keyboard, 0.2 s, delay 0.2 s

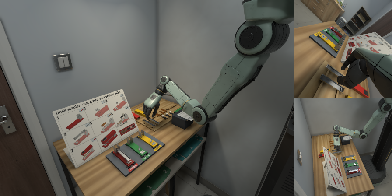R 13 531 877, -13 99 9, -74 -4 -67, 13, tips 20 34 148, 20 79 150, 8 53 89, -13 49 79. Base. Camera 1383, -1 41 91, 100 2 0

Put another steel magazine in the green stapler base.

> d2 f9 w4 x1
